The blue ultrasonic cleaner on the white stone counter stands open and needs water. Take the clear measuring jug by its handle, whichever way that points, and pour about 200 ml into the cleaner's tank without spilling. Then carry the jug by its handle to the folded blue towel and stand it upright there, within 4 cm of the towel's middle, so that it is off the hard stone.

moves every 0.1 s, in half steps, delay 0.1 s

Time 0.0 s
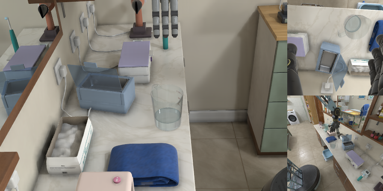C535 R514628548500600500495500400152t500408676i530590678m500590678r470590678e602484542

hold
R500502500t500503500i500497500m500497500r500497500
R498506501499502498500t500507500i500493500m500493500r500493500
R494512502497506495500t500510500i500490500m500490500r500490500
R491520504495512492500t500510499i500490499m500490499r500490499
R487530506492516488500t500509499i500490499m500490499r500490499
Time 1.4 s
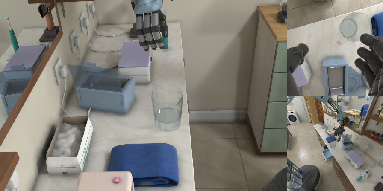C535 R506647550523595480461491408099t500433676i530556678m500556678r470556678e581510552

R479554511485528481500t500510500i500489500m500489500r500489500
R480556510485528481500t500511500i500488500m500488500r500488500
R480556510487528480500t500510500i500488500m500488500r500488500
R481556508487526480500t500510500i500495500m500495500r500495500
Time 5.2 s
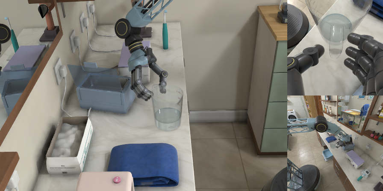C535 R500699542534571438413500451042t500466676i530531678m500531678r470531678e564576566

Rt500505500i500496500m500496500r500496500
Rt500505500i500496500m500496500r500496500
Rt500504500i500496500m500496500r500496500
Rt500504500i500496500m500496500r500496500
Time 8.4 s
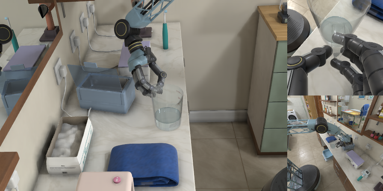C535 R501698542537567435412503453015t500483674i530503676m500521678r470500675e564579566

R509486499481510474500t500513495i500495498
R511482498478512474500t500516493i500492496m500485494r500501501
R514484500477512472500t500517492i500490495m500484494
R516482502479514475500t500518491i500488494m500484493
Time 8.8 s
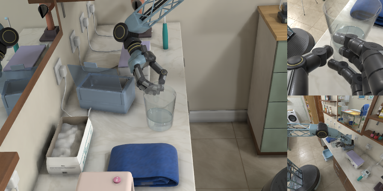C535 R503695542542552425410514459008t500486673i530503676m500517678r470494671e565591568

R517482504483516480500t500515493m500484494r500506504
R519474507487522487500t500515493i500488495m500483494r500505504
R522472512490528492500e521434555
R524468515493534497500m500482493e527404564
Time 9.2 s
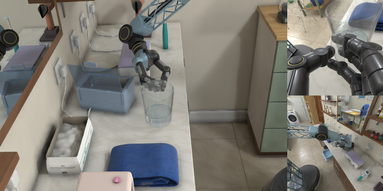C535 R506691542537540416407522469005t500488673i530501675m500516677r470493671e568595573

R527468516497536499500t500516493i500488494
R528466518498536501500
R528466518498536501500
R527468516497536502500
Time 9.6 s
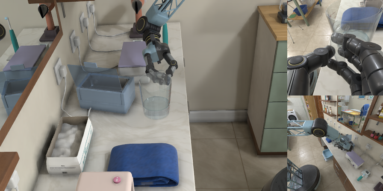C535 R511684545516538409403523492004t500488673i530500675m500516677r470493671e574575585

R527468516498534501500
R526470514498532501500i500487494m500481493r500505504
R522474512499528503500
R517482508498520501500
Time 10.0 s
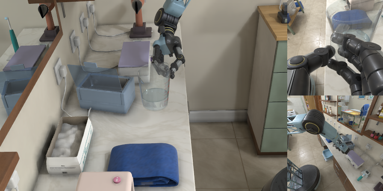C535 R515679548495538408404523515004t500488673i530500675m500515678r470493672e583559596

R509488506498512501500
R504494502t500517492m500481492
hold
R502498499498500504500
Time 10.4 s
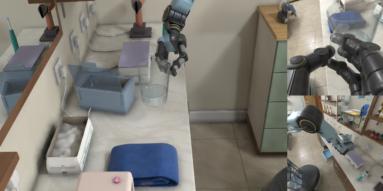C535 R517677549488539409405523523003t500488674i530499675m500515678r470493672e587553599

Ri500487493
R500498500497500502500
hold
hold
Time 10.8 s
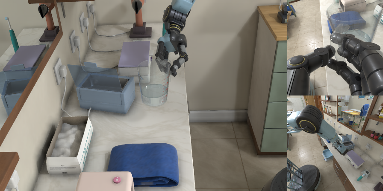C535 R517677549487538408405523523003t500488674i530499675m500515678r470493672e588553600

R500496500
R501496502498502501500
R501494502498506501500
R502492503500508500500
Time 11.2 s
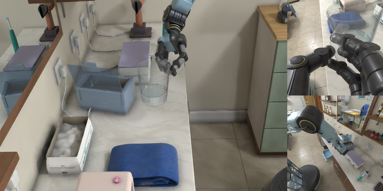C535 R517677549487538408406523523003t500488674i530499675m500515678r470493672e588553600

R502490506502510499500m500480491r500506504
R501488509501514497500
R501488509500516496500
R501484509501518494500
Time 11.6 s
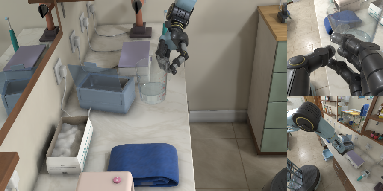C535 R517675550480540410409525532003t500488674i530499675m500515678r470493673e590550601

R501482509503520493500
R501480509505524492500i500487492
R500480512505526492500e518452495
R499482513503526491500e515452490
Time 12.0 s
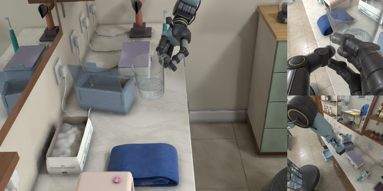C535 R516672552470544416416530546003t500488674i530498674m500515678r470493673e594542602

R497484509505526490500e516454492
R495482508504526488500t500519490i500494498m500485495r500499499e518456495
R494482509504526488500e516458492
R490486507504526488500e514460489
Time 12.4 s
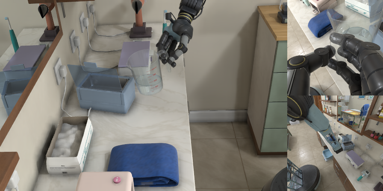C535 R515669554459550424429535561003t500489673i530499675m500515678r470492672e596533599

R488488503505524485500i500488494m500483494r500502501e509462485
R488488503505524485500e506462480
R483486504504524483500i500486493m500482493r500504502e500462474
R482488502504522483500e497464469
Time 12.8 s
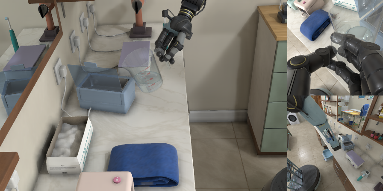C535 R513667555453558433445540573001t500491673i530500676m500515678r470490671e597525596

R479486501502522482500e493464464
R479486501504520481500e490466459
R478484500504520481500e487466454
R478484500503518479500e483468449
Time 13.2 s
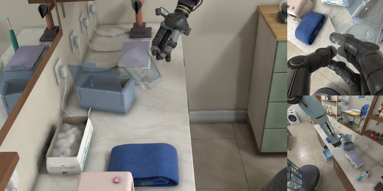C535 R509665556453566442463545581000t500492672i530498675m500515678r470490671e595518588

R477484501501516480500e480474446
R477484501501514480500t500516492r500504503e477478443
R477484501500512478500e475482443
R478484500500510478500e475488443
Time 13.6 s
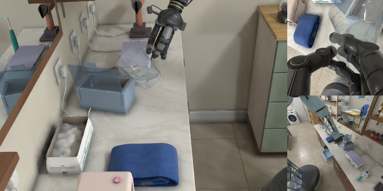C535 R504663556458574447480549585000t500492672i530497675m500515678r470491672e591513577

R478484500500506478500e475494447
R481486500500504481500e476500451
R481488500500504481500i500489494m500481492e476502459
R484490501499504484500e477506465
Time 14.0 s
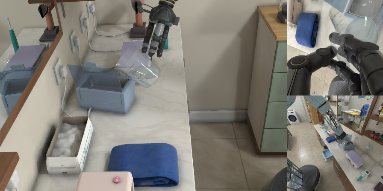C535 R500661556467579448492552585000t500492672i530497675m500515678r470491673e586512566

R487492501500502486500e482508471
R489494502500500488500e485510476
R491494501500500488500e486510483
R493494500499500491500e489508486
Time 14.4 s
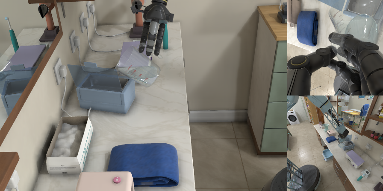C535 R498660556475582448498554584000t500492672i530496674m500515678r470492673e581514560

R493494500498500494500
R496496500500500496500
R497496499502500496500
hold
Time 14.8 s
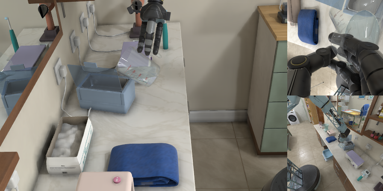C535 R496659556480582447501554584000t500493672i530496674m500515678r470492673e579516558

R500496500t500514493r500502501
hold
hold
hold
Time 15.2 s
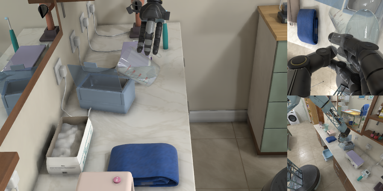C535 R496659556480583448502554584000t500493672i530496674m500514678r470492673e579516557

hold
R500498500502500499500
hold
R497496499501500497500
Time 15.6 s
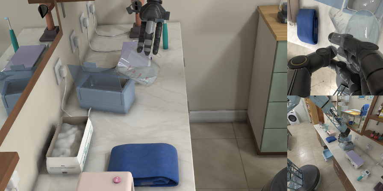C535 R496659556481583448502553584000t500493673i530495674m500514678r470492673e579516557

R496494500500500496500
R491494501499498491500
R489496502499498491500
R488496500500500488500i500490495m500480492
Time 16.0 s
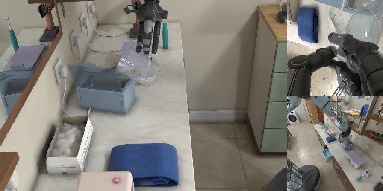C535 R495659556485584447504554584000t500493673i530495674m500514678r470492673e577518555

R489494502500500488500
R488494500498500489500
R488496500499500491500
R490494499499500491500
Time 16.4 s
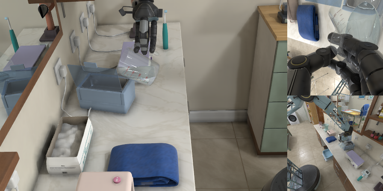C535 R493659556492584446509555583000t500492673i530495674m500514678r470492673e574522554

R493494500499500491500
R493494500498500494500
R492494503498500494500
R494492502498500494500
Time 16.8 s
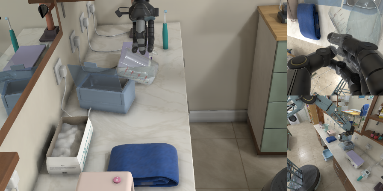C535 R491658556497584445512555583000t500492673i530494673m500514678r470492673e572526553

R494496502498500494500
R493496500498500494500
R493494500500500493500
R493492500500500493500
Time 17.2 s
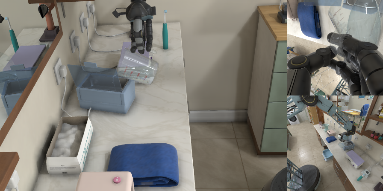C535 R490657557501583444515555582000t500492673i530493673m500513678r470492673e570529553

R493492500498500494500
R493494500498500494500t500514494i500493496m500480491r500502502
R491494501498500494500
R493494500500500493500
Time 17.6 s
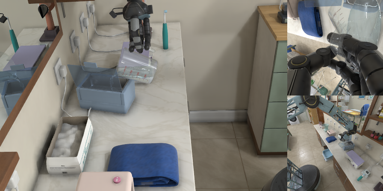C535 R488656556505582443517555582000t500493673i530493673m500513678r470492673e569532552

R493492500500500493500
R493494500498500494500
R493492500498500494500
R492492503498500494500
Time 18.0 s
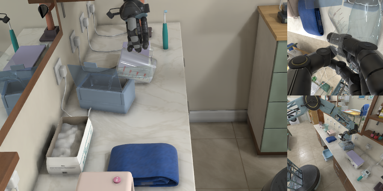C535 R487656556509581443520555581000t500493673i530493673m500513678r470492674e567536552

R491492501498500494500t500514493i500494497m500479491r500501500
R494494502498500494500
R493494500500500493500
R493492500500500493500
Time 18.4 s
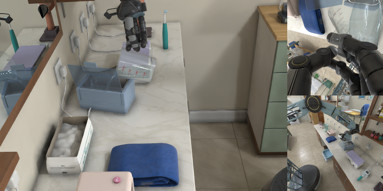C535 R485654557513580442523555581000t500493673i530493673m500513678r470492673e566540553

R493494500498500494500
R496496500
R496494500498500497500
R497494499
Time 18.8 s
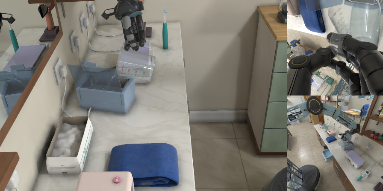C535 R484654557516579441525554580000t500493673i530493673m500513678r470492673e565544553

hold
hold
R500498500502502499500
Ri500496498
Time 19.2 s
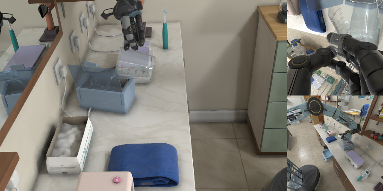C535 R483653557517579441525554580000t500493673i530493673m500513678r470492673e564545554

hold
hold
hold
hold
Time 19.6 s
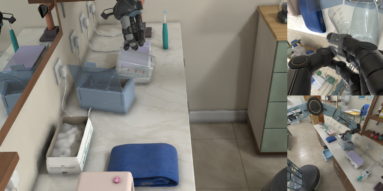C535 R483653557517579441526554580000t500493673i530493673m500513678r470492673e564545553

hold
hold
hold
Rm500479490
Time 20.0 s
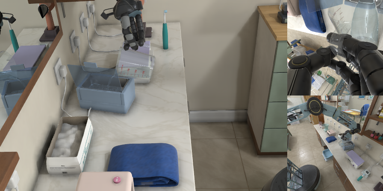C535 R483653557517579441526554580000t500493673i530493673m500513678r470492673e564545553

hold
hold
hold
hold
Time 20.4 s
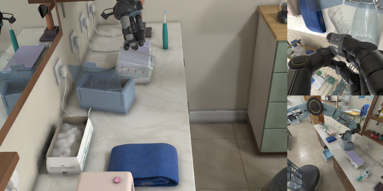C535 R483653557517579441526554580000t500493673i530493673m500513678r470492673e564545553

hold
hold
hold
hold
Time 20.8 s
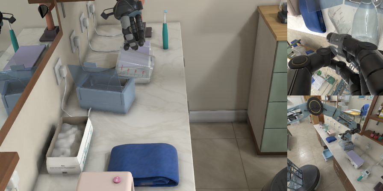C535 R483653557517579441526554580000t500493673i530493673m500513678r470492673e564545553

hold
Ri500497499m500478490
hold
hold
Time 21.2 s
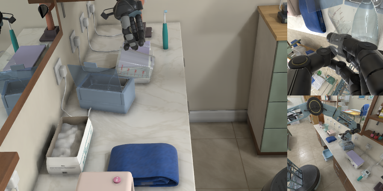C535 R483653557517579441526554580000t500493673i530493673m500513678r470492673e564545553

hold
hold
hold
hold
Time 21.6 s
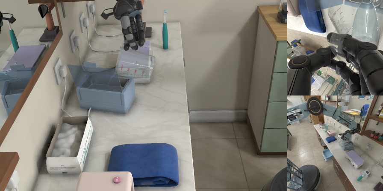C535 R483653557517579441526554580000t500493673i530493673m500513678r470492673e564545553

hold
hold
hold
hold
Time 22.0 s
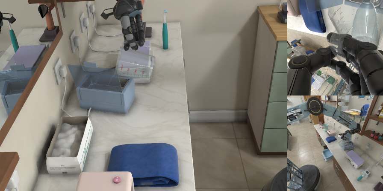C535 R483653557517579441526554580000t500493673i530493673m500513678r470492673e564545553

hold
hold
hold
hold
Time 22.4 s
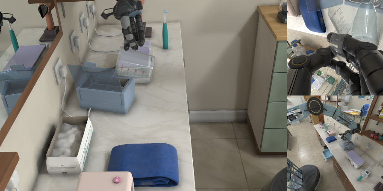C535 R483653557517579441526554580000t500493673i530493673m500513678r470492673e564545553

hold
hold
hold
hold
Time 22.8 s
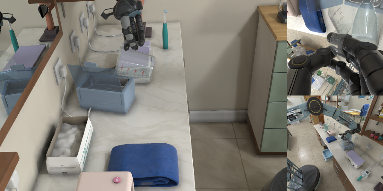C535 R483653557517579441526554580000t500493673i530493673m500513678r470492673e564545553

hold
hold
hold
hold
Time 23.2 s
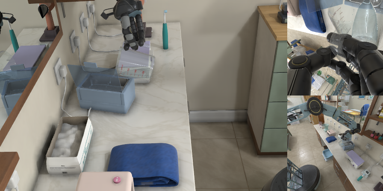C535 R483653557517579441526554580000t500493673i530493673m500513678r470492673e564545553

hold
hold
hold
hold
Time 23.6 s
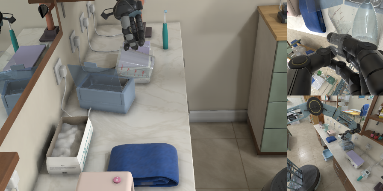C535 R483653557517579441526554580000t500493673i530493673m500513678r470492673e564545553

hold
hold
hold
hold
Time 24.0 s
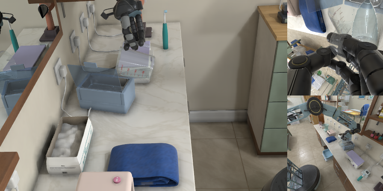C535 R483653557517579441526554580000t500493673i530493673m500513678r470492673e564545553

hold
hold
hold
hold
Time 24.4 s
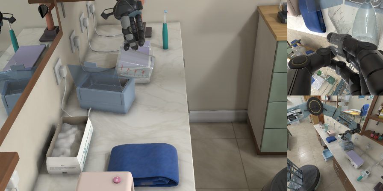C535 R483653557517579441526554580000t500493673i530493673m500513678r470492673e564545553

hold
hold
hold
Ri500498499m500477489
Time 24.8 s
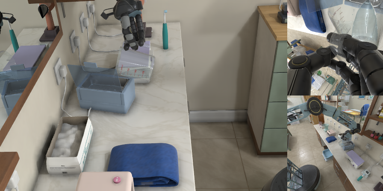C535 R483653557517579441526554580000t500493673i530493673m500513678r470492673e564545553

hold
hold
hold
hold
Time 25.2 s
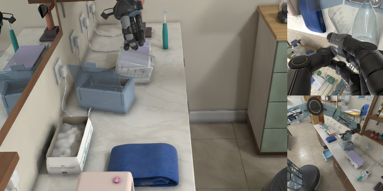C535 R483653557517579441526554580000t500493673i530493673m500513678r470492673e564545553

hold
hold
hold
hold
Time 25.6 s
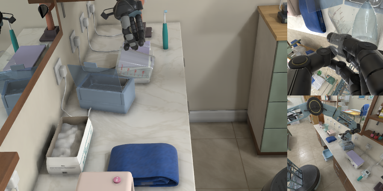C535 R483653557517579441526554580000t500493673i530493673m500513678r470492673e564545553

hold
hold
hold
hold
